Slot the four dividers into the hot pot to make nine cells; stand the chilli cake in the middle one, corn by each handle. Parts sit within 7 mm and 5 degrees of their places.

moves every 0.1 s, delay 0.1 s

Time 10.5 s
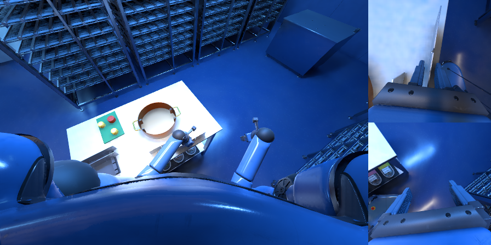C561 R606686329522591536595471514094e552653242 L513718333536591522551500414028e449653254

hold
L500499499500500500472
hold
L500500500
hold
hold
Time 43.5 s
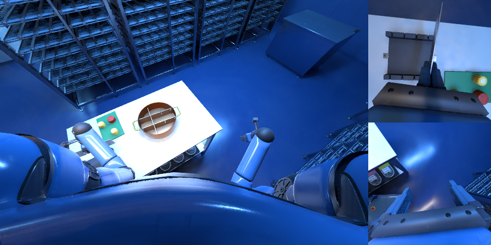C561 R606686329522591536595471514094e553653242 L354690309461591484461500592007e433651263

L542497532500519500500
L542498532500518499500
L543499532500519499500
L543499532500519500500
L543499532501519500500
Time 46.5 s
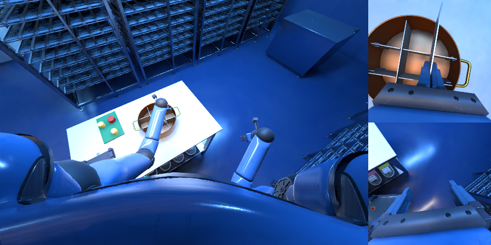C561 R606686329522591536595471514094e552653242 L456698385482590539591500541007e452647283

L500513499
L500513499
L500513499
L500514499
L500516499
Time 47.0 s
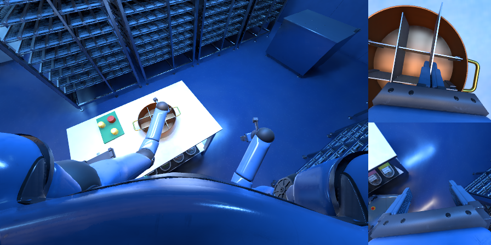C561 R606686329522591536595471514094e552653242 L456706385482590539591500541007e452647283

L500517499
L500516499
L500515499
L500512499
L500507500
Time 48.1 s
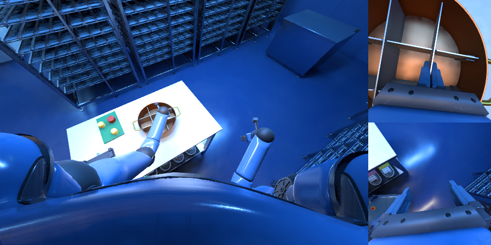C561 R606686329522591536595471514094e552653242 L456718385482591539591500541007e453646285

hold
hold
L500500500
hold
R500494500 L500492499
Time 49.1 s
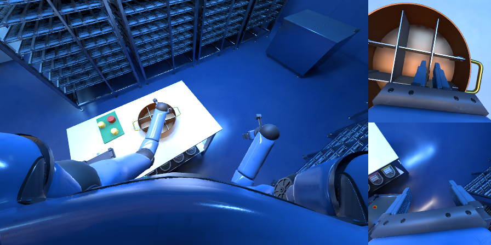C561 R606675329522591536595471514094e554653245 L455704384482591538591500542021e452647283

R500461501 L455473489497490496510
R500469501 L450479487496488495500
R499481500 L449483487496488495507
L448485486497488496500
R500498500 L448485486497487496506
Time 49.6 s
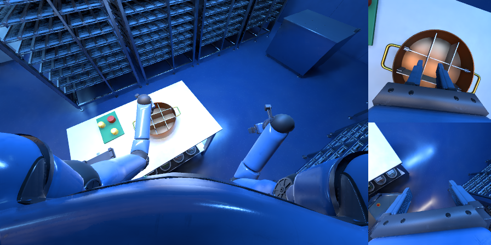C561 R606657329522591536595471514094e560652254 L432689378484594530582496557036e445647282

L448485486496487496500
L449485487496488496505
L449485487497488496500
L450486487497488496505
L450486487497488496500
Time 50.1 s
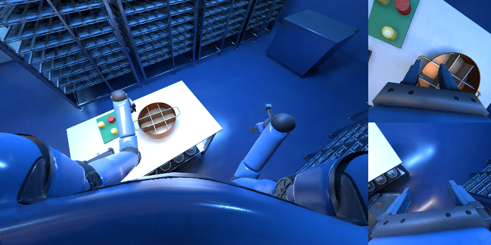C561 R606657329522591536595471514094e560652254 L403681371486597521566493575047e435645285

L450485487497488496505
L451485487497488496500
L452485487496488497505
L453486487496488497500
L454486488497489497505
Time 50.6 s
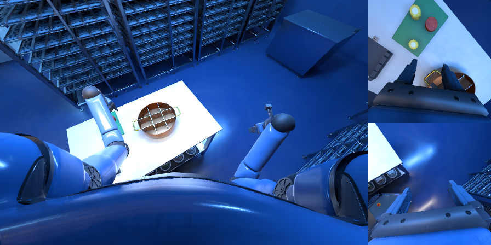C561 R606657329522591536595471514094e560652254 L376673364490599512546494589062e422639291

L454486488497489497500
L454486488497489496505
L455486488497489497500
L456486489498489497504
L457487489498489497500
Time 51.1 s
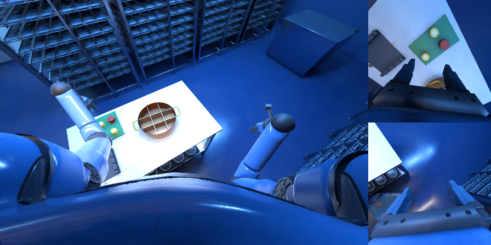C561 R606657329522591536595471514094e560652254 L351666357495600505526497597072e405629297

L460488489497490498500
L465489491497492498500
L475491493499494498504
L485494496500496499500
L493497498
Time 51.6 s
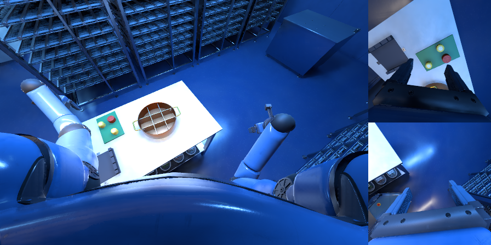C561 R606657329522591536595471514094e560652254 L331660352500600500509500600080e390614299

hold
hold
hold
hold
B498502496
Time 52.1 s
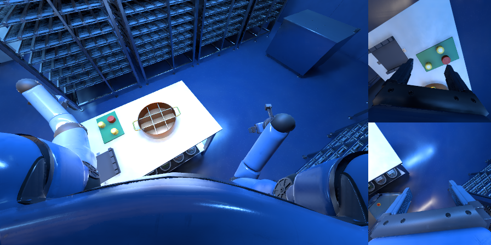C561 R606657329522591536595471514094e560652254 L329659351500600500508500600080e389612300

B493508484
B486516469
B481523455
B477527446
B475530442
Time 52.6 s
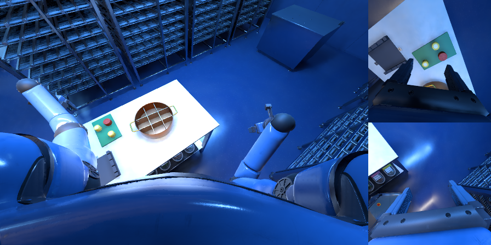C561 R605657329522591536595472514094e559652253 L329659351500600500508500600080e388612298

B475530443
B479526449
B484519460
R502502503 B490512475
hold
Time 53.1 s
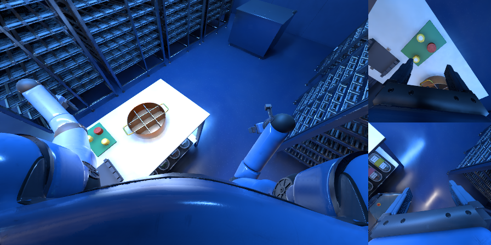C560 R606656330522590536595471514094e561653256 L330659352500600500508500600080e390613301

hold
hold
hold
hold
hold
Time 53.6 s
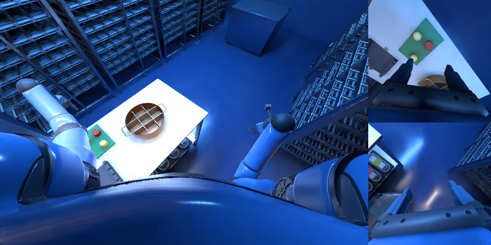C561 R606657329522591536595471514094e559652254 L329659351500600500508500600080e388612299

hold
hold
hold
hold
R501501500 L501500500
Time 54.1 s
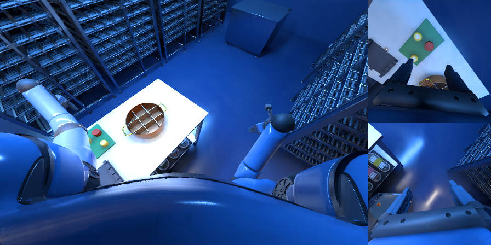C561 R606657329522591536595471514094e560652254 L329659351500600500508500600080e389612300

R500504499e500504500 L500504499e500504500
R499510499e500511500 L499511499e500511500
R499516500e500518500 L499517500e500518500
R500522500e500521499 L500522500e500521500
R501527501e498522497 L500526501e501522500
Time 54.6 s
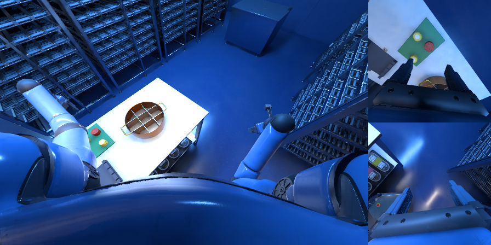C561 R606657329522591536595471514094e560653254 L329660352500600500508500600080e389613300

R500524500e499521498 L500524500e500521500
R500520500e500520500 L500520500e500521500
R500521499e500520500 L500520499e500521500
R500521499e500521500 L500521499e500521500
R500520500e500521500 L500521500e500521500
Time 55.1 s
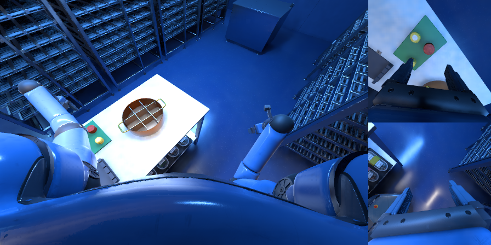C561 R606659329522591536595471514094e559653253 L329661351500600500508500600080e389613299

R500519500e501520501 L500520500e500521500
R500520500e500520500 L500520500e500521500
R500520500e500520500 L500520500e500520500
R500519500e500520501 L500518500e500520500
R500520500e500520501 L500519500e500520500
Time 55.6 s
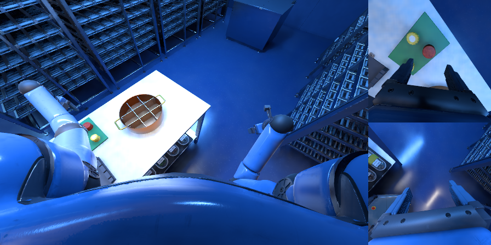C561 R606658329522591536595471514094e559653253 L329661351500600500508500600080e389613299

R500518500e501520501 L501518500e500520500
R500513500e502519504 L501513500e500519500
R501506500e502512504 L500506500e500511500
hold
hold
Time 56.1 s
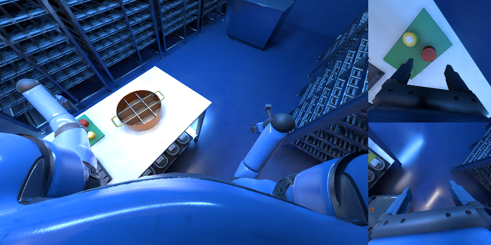C561 R606656329522591536595471514094e560652254 L329659351500600500508500600080e389612299

hold
hold
L500510498
L500519497500499500500
L500522498
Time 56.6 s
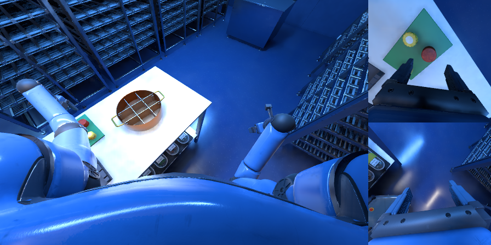C561 R606657329522591536595471514094e560652254 L329661351500600500508500600080e389613299

L500518499
L501512500
L501506500
L500502500
hold
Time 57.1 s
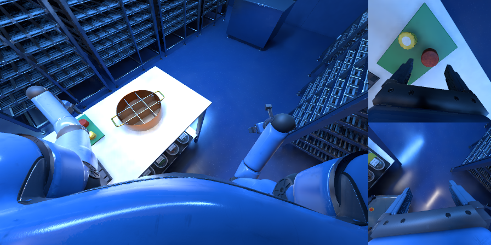C561 R606657329522591536595471514094e560652254 L329669351500600500507500600080e390615298

hold
L500508500
L499516500500500500494
L499521500
L499522501
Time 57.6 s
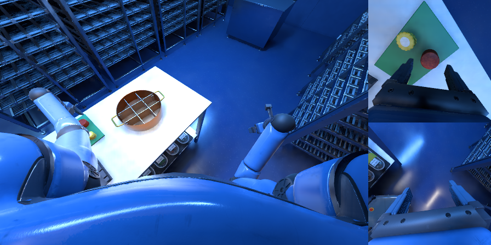C561 R606657329522591536595471514094e560652254 L329673351500600500507500600080e390614299

L500519500500500500504
L501513500
L500506500
hold
hold
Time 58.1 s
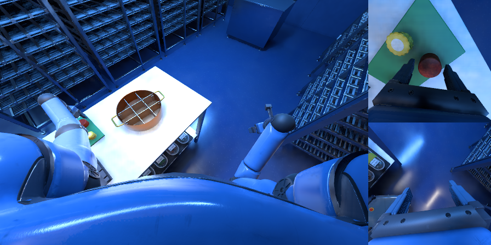C561 R606657329522591536595471514094e560652254 L329682351500600500507500600074e389613299

L500500500500500500470
hold
hold
hold
hold
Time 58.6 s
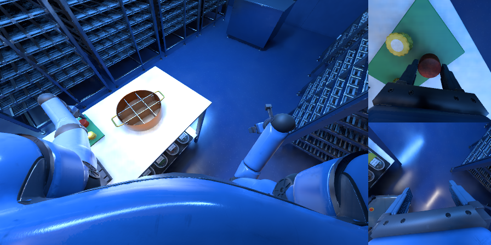C561 R606657329522591536595471514094e560652254 L329681351500600500507500600055e389613299

hold
hold
hold
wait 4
L500497500
L500494500
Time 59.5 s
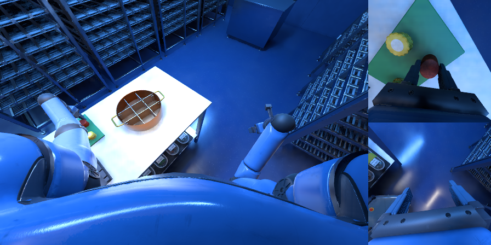C561 R606657329522591536595471514094e560652254 L329681351500600500507500600045e389613299

L500490500
L500485499
L500479499
L501474500
L501468500
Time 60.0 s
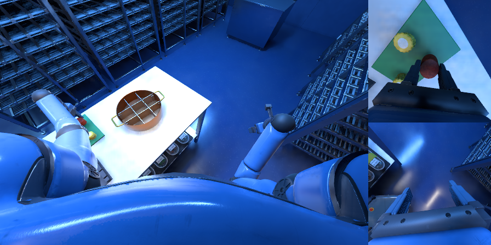C561 R606657329522591536595471514094e560652254 L329673351500600500507500600045e390614299

L502463502
L511464510
L522469519500501500500
R500500500 L532479527499503500500
L538488533499503500500
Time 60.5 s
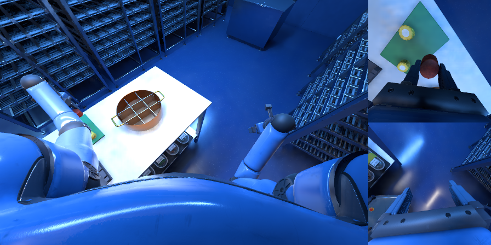C561 R606657329522591536595471514094e560652254 L336656357500600500508500600045e392613301

L540495536500503500500
L540498535500503499500
L540499535500503499500
L541499534500503500500
L543500531500503500500
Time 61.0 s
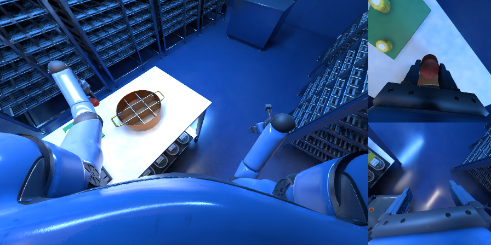C561 R606657329522591536595471514094e560652254 L358654376500600499514501599045e401612311

L545499529501503500500
L546499526501503500500
L547499522500503500500
L549500518500503500500
L549500516500503499500
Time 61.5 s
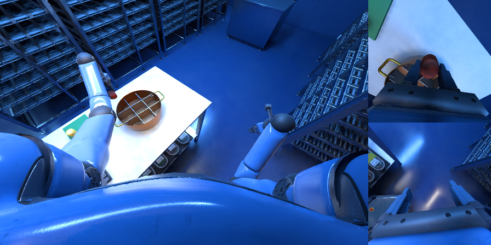C561 R606657329522591536595471514094e560652254 L383654391499600500520500598045e414612319

L549500514500503499500
L550499512500503500500
L550499510500503500500
L549499509500503500500
L549500507500503500500
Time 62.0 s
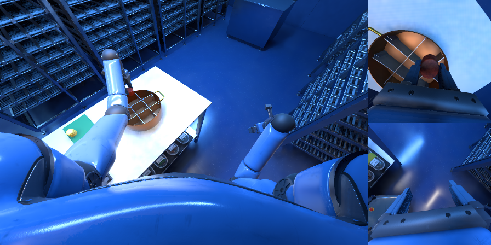C561 R606657329522591536595471514094e560652254 L410654398500600500525500597045e427614322

L548500506500503499500
L548499505500503499500
L548499504500503500500
L547500503500503500500
L546500502500503500500
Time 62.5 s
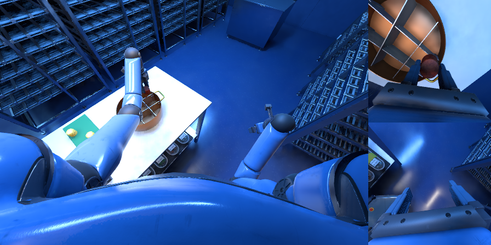C561 R606657329522591536595471514094e560652254 L437654401500600500531501595045e440615324

L545499502
L544499501500502499500
L539499500500503499500
L532499500
L522499500
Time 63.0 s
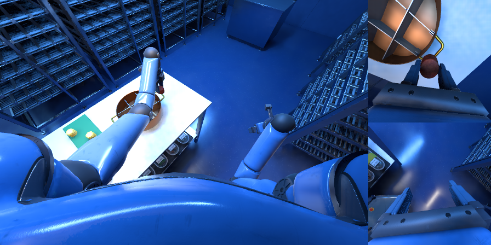C561 R606657329522591536595471514094e560652254 L460654401500600499535501594045e452614324

L512499500500501500500
hold
hold
hold
L500500500
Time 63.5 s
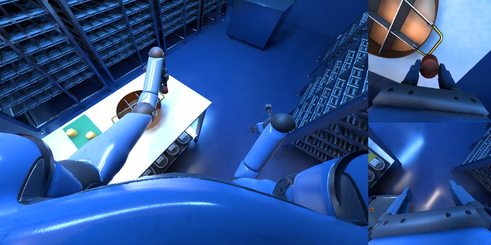C561 R606657329522591536595471514094e560652254 L465654402500600499536501593045e455613325

B500500501
B498498510
B496496526
B493493542
B491490554
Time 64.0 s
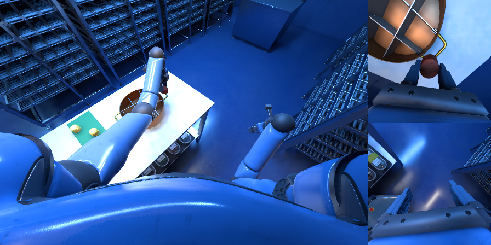C561 R606657329522591536595471514094e560652253 L464654401500600499536501593045e456613325

B490489561
B490489562
B491490555
B493492543
B496495527
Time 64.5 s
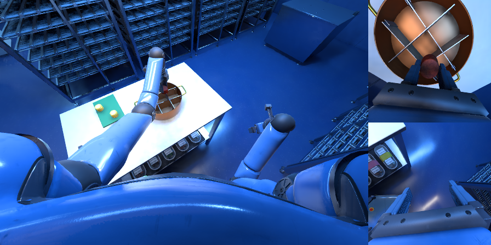C561 R606657329522591536595471514094e560652254 L465654402500600500536500593045e457613326

hold
hold
hold
hold
hold
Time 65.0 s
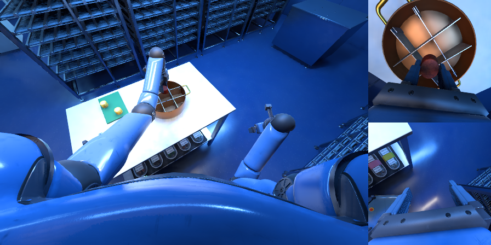C561 R606657329522591536595471514094e560652254 L465654401500600499536501593045e455613324

L500506498
L500513498
L500514498501500500500
L499511499
L499507499
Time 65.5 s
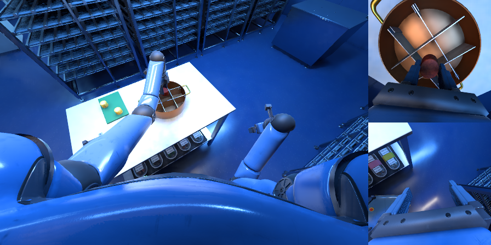C561 R606657329522591536595471514094e560652254 L465659401500600500536500593045e455615323

L500502500
hold
hold
hold
L500505500
L499511500499500500500
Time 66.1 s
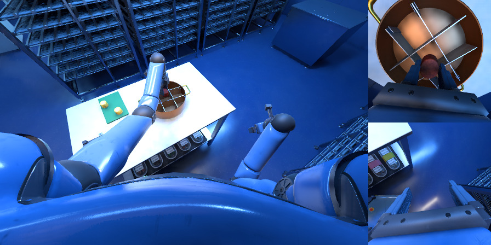C561 R606657329522591536595471514094e560652254 L465661401500600500536500593045e455616323

L499516500
L500517500
L500519500
L500520500
L500521499
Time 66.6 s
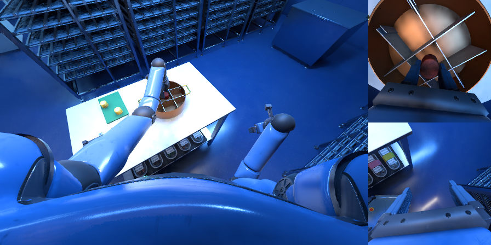C561 R606657329522591536595471514094e560652254 L464669401500600499536501593045e455616322

L500521499
L500520499
L500517500
L500513500
L500508500
